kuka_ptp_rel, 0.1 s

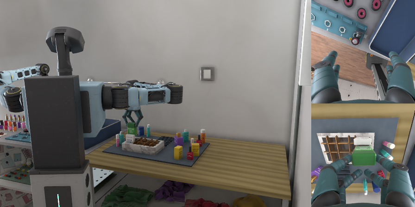R joints 84 70 -82 122 89 -93 -13, 404 -261 154, 0 0 -100, 43 90 0, 45, tips 19 -29 131, 19 32 131, -19 10 127, -19 -10 127. L joints 110 53 -99 89 -78 98 -54, 509 286 254, 0 0 -100, 0 -100 0, 112, tips 19 66 131, 19 -66 131, -19 -66 131, -19 66 131. Torso joints 662. Base. Camera -1180 -402 599, 98 1 -20, 0 -100 -2

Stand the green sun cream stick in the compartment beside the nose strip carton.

R: PTP_REL {A1 -0.75, A2 0.09, A3 -0.46, A4 -0.02, A5 -0.83, A6 0.86, A7 -0.13}
R: GRIP(30.5)
